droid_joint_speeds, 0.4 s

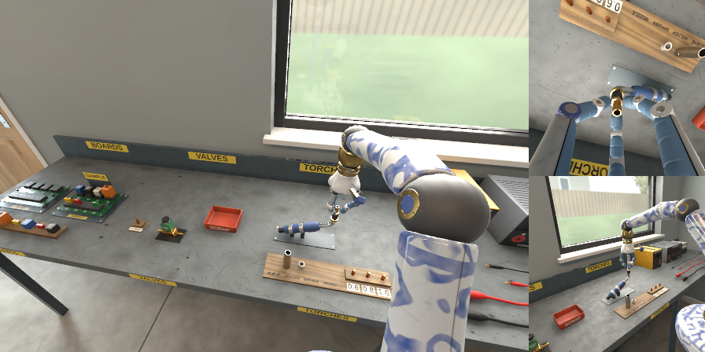R joints 10 34 20 76 -11 73 -71, 587 20 177, -1 1 -100, 18 98 0, 21, tips 0 -18 147, 16 9 147, -16 9 147. Torso joints 472. Base. Camera 26 166 711, 78 14 -60, 17 -99 0

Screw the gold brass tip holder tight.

[0.25, 0.07, 0.42, 0.00, -0.26, 0.04, -1.93, 0.85, 0.000, 0.000, 0.000, 0.000, 0.000, 0.000, 0.000, 0.000, 0.000, 0.000, 0.000, 0.000, 0.000]
